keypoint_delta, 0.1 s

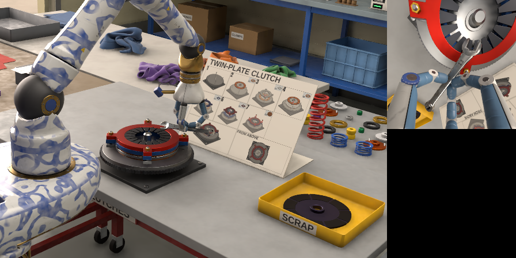R 18 680 1685, -1 100 0, 34 0 94, 7, tips 0 -16 134, 5 6 131, -9 6 130. Base. Camera 822, 2 37 93, 100 -6 0

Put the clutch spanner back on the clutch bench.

R517500498497501510503500490t500506496i498496498m501499499
